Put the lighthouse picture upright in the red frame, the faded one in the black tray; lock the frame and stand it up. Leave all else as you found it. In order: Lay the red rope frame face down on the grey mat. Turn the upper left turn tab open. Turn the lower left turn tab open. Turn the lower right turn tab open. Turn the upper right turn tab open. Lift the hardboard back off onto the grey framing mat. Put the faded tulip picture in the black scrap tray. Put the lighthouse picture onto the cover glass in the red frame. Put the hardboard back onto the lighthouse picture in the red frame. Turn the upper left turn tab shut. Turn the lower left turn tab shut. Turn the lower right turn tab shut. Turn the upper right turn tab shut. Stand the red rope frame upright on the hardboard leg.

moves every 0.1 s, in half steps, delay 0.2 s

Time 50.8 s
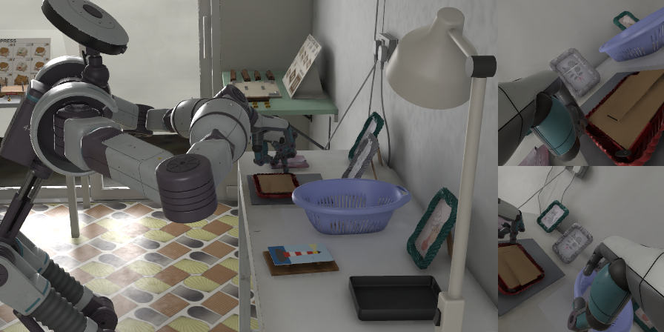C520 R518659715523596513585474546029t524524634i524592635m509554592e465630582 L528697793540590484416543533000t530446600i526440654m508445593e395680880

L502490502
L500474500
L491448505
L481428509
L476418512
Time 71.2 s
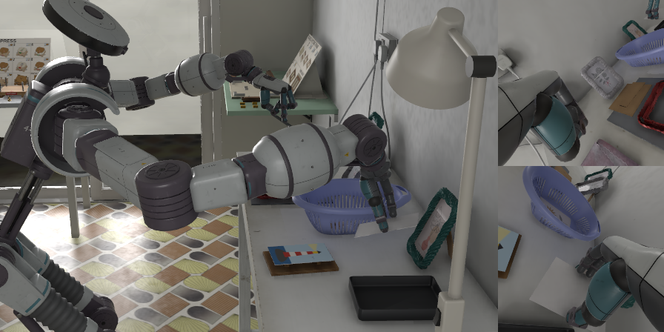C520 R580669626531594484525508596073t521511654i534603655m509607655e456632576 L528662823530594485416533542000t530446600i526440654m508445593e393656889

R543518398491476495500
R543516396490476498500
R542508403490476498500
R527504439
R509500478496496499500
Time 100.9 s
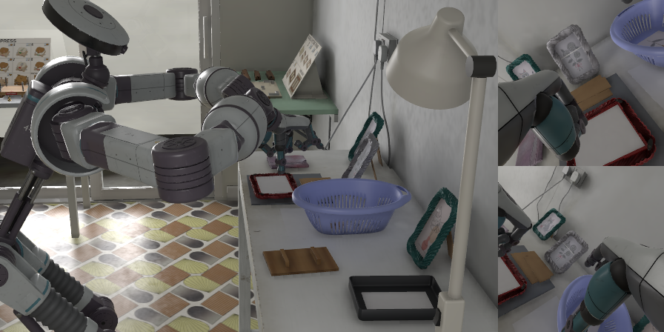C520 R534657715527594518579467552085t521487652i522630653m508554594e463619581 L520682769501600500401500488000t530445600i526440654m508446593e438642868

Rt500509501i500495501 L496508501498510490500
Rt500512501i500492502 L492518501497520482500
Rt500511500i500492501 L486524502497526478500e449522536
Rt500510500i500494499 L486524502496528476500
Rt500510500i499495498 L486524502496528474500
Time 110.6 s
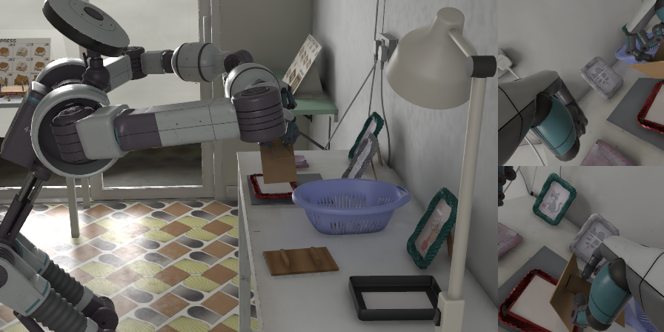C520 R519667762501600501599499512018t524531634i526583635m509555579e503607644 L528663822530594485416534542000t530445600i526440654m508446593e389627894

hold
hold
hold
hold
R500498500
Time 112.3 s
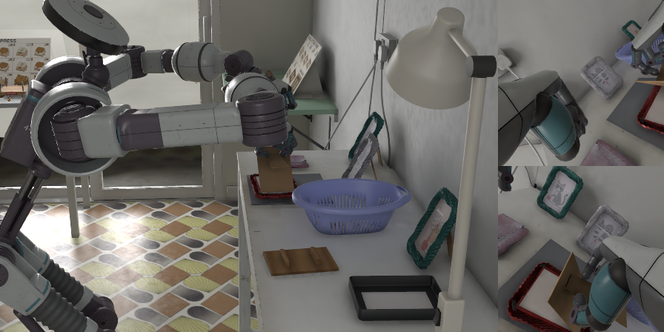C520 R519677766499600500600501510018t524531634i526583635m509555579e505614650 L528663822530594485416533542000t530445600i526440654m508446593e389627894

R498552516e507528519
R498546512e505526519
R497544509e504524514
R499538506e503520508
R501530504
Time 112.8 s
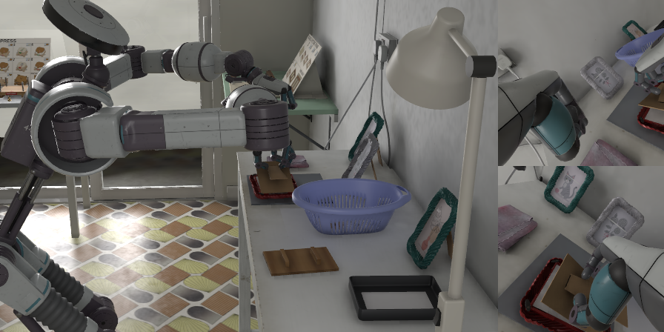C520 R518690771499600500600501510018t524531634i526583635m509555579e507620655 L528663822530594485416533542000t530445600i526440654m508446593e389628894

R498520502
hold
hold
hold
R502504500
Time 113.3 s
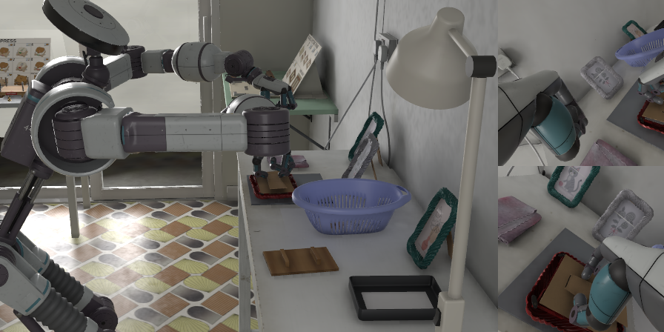C520 R518695771499600500600500510018t524531634i526583635m509555579e508622656 L528663822530594485416533542000t530445600i526440654m508446593e389628894

R502508500500502502500
R502514498
R500514498
R500514498
R500510500
R500506500
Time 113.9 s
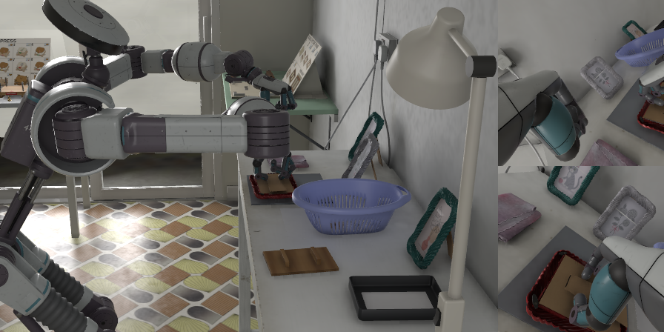C520 R519698771499600500600501509018t524531634i526583635m509555579e508624656 L528663822530594485416533542000t530445600i526440654m508446593e389628894

R500506500
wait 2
Rt501509496i501492497 L498506490
Rt501500500i500499500 L497510480500498498500
Rt500499500i500501500 L496512476
L496510476500498498500
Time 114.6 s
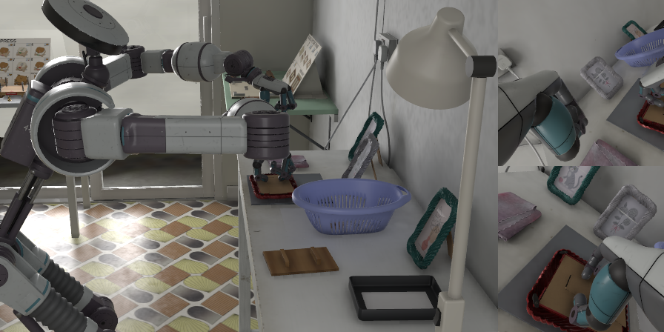C520 R519698771499600501600501509018t524531634i526583635m509555579e508625656 L528663821530594485416534542000t530445600i526440654m508446593e389628894

Rt500498500i500502500 L494510477500498498500
Rt500498500 L494512477499498496500
R498498500t500494500i499507501m500500501 L494512477
R498486500t500491501i498511501m500499507 L496512476498498498500
R500466500t500494500i498511501m500500507e498476500 L496510476498498498500
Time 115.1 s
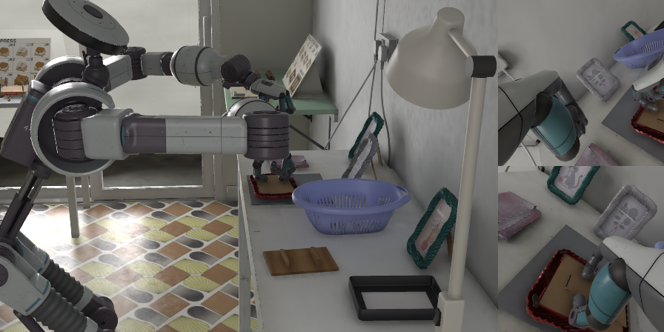C520 R519699771499600501600501509019t524529634i526583634m509555579e508625656 L527666815532593485416536540000t530445600i526440654m508446593e389629894

R501448494500498500500t500499499i500504500m500500507e496466488 L494510477498498498500
R499440466501492494500t500502499i500499500m500500507e489464453 L494510477499498496500
R495448430503486491500m500500506e478474406 L494514477
R494446410504482489500i500498500m500500504e466476384 L494510475500498498500
R494450406504482489500m500500502e459480377 L494510473500496498500
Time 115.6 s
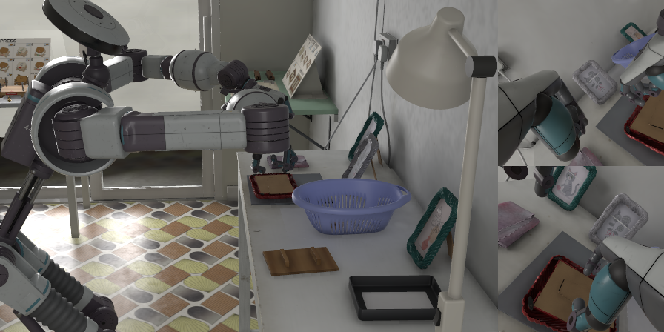C520 R518688767502600501599498513030t524523633i524593635m509554590e505618647 L525669809535592484416538538000t530445600i526440654m508446593e391631893

R494450410504482487500e451482378 L496510474499496496500e504508499
R495452412502482490500e445488377 L495512479
R497446411502482490500e433484379 L497504478497498496500
R494456408502482490500e425496380 L494518477
R496450408504482487500 L496510474500498498500
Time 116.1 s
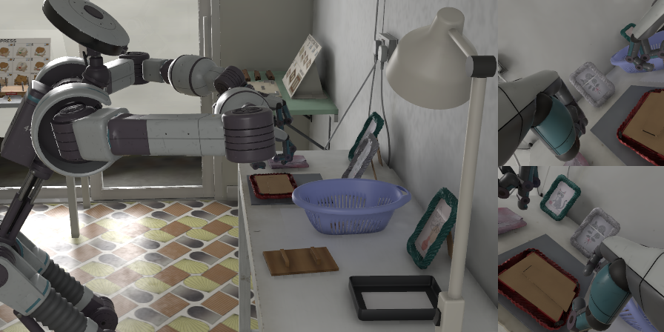C520 R517675744512599505595487529029t524524633i524592635m509554592e492613615 L524671803537592484416540536000t530445600i526440654m508446593e392634893

R496446410504482489500 L496508474500498498500
R494452410502482490500 L494516475500498498500
R495454416502482490500 L495510481499498496500
R498472446 L496506488
L499502496
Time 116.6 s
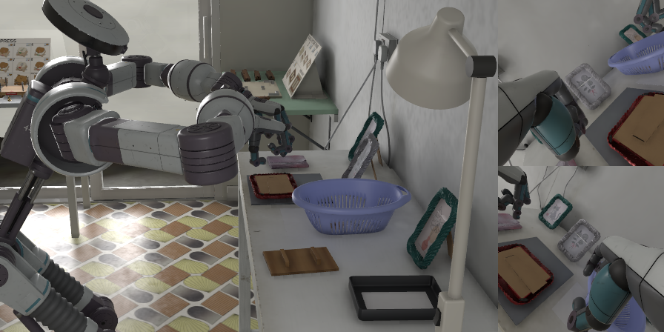C520 R516663722521597510588477542029t524524633i524592635m509554593e473615590 L523674797539591484416542534000t530445600i526440654m508446593e394636892

L502502502
R503502506500500500500
hold
hold
hold
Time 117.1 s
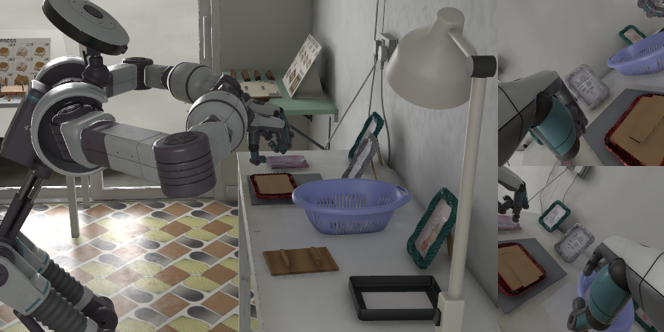C520 R516660716523597512585474546029t524524633i524592635m509554593e464617582 L523675795540590484416543534000t530445600i526440654m508446593e395638892

hold
hold
L500500502
L500498500
hold
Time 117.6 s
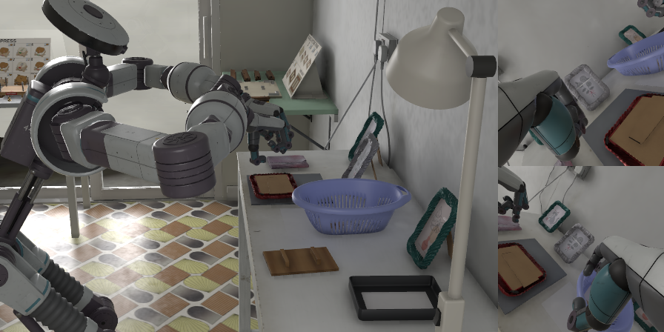C520 R516659716523597512585474546029t524524633i524592635m509554593e464617582 L523675795540590484416543534000t530445600i526440654m508446593e395638892

hold
hold
L473524494
L445548486
L429562483
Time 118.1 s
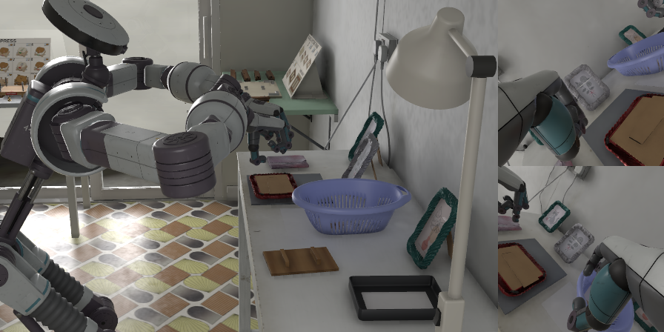C520 R516659716523597512585474546029t524524633i524592635m509554593e464617582 L522675795540590484416543534000t530445600i526440654m508446593e394638892

L428560481
L431562482e460524504
L436560481e464520503
L460546488
L483534494
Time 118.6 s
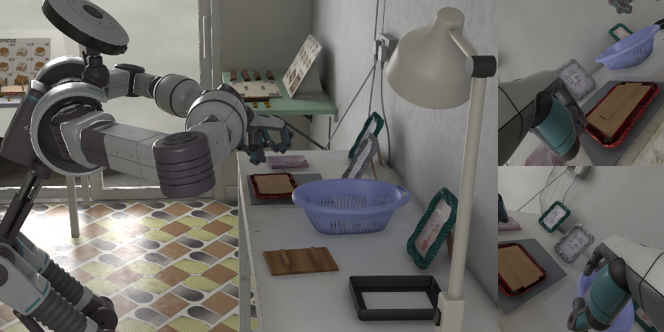C520 R516659716523597512585474546029t524524633i524592635m509554593e464617582 L505690790540590484416543534000t530445600i526440654m508446593e382646894

L500522500
L504518499
L505510495
L507508491
L508508485
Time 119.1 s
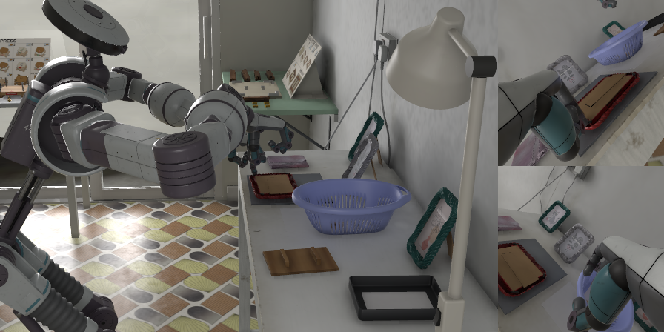C520 R516659716523597512585474546029t524524633i524592635m509554593e464617582 L501697789540590484416543534000t530445600i526440654m508446593e381649893

L503508481
L495508483
L492506485
L493506491i500502499
L497504494
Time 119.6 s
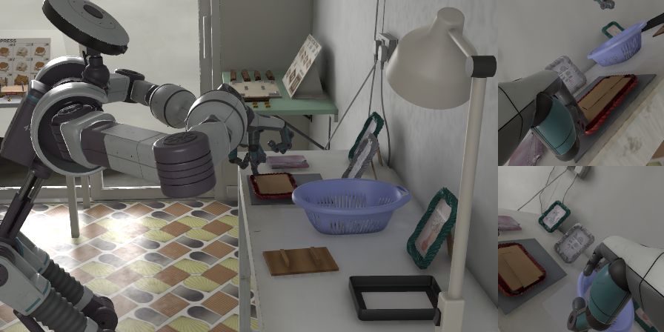C520 R516659716523597512585474546029t524524633i524592635m509554593e464617582 L502697786540590484416543534000t530445600i526439654m508446593e384650893

L500492498
L501480492i500501500
L506480461
L509490426e575520476
Re498494498 L512498405e594532465
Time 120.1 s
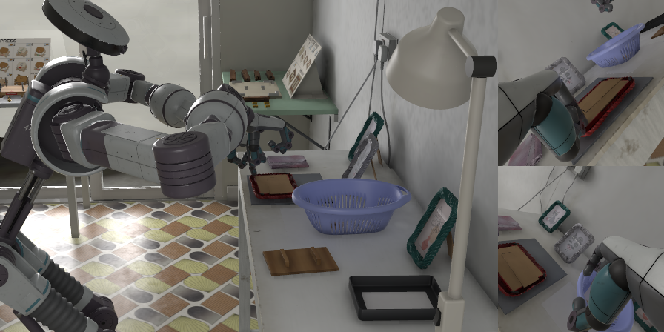C520 R516659716523597512585474546029t524524633i524592635m509554593e464617582 L501694784540590484416543534000t530446600i526441653m508446593e387650892

L514498403e599536457
L514498403e600536450
L512500403e599536444
L512498405e594534441
L511500411e586532440
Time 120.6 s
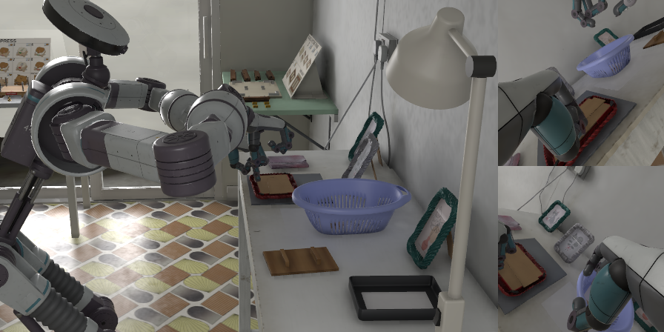C520 R516659716523597512585474546029t524524633i524592635m509554593e464616582 L504693760539590484416543534000t530446600i526440654m508446593e412659881

L507510442e553526460
L503518477e517520481
L500520500e495514497
L498516502e494510499
L498510502
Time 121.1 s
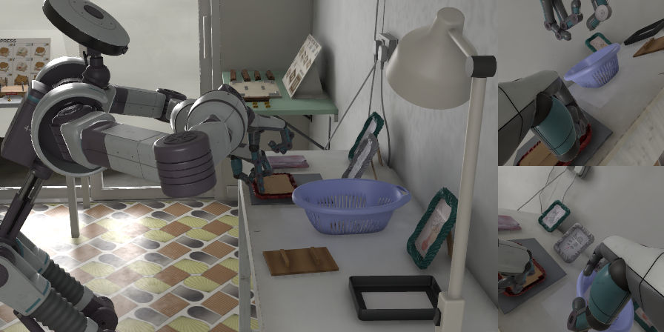C520 R516659716523597512585474546029t524524633i524592635m509554593e464616582 L506696745539591484416542534000t530446600i526440654m508446593e424665873

hold
hold
hold
L505508507
L508508513
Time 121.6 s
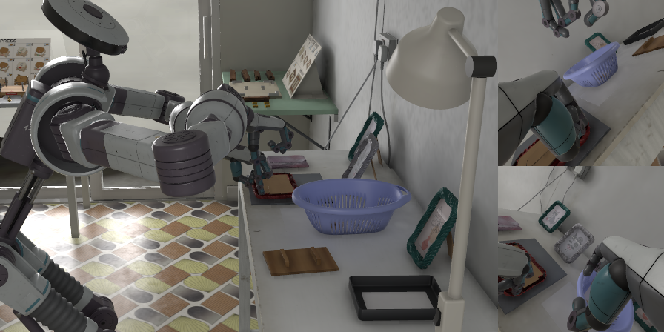C520 R516659716523597512585474546029t524524633i524592635m509554593e464616582 L506697745540590484416543534000t530446600i526440654m508446593e423666873

L505508519
L499508520i500502499
L493508519
L490506516
L491506509i500501500
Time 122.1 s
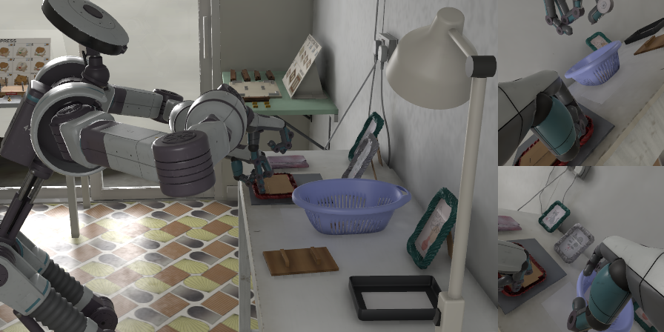C520 R516659716523597512585474546029t524524633i524592635m509554593e464616582 L506697748540590484416543534000t530446600i526439654m508446593e420665875

L497504505
L500492502
L506478501i501503499e512480498
L532464497e527470494
L560462495i500501500e540468486
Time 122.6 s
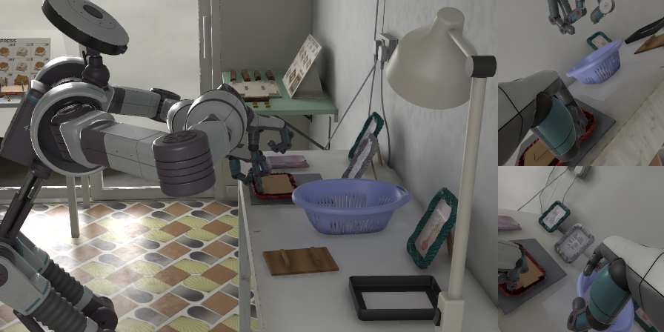C520 R516659716523597512585474546029t524524633i524592635m509554593e464616582 L505696750540590484416543534000t530446600i526440654m508446593e419663876

L580472494e545476477
L586490495i499500500e541486476
L584512495e537500474
L577528498e530512473
L546532499e515518481
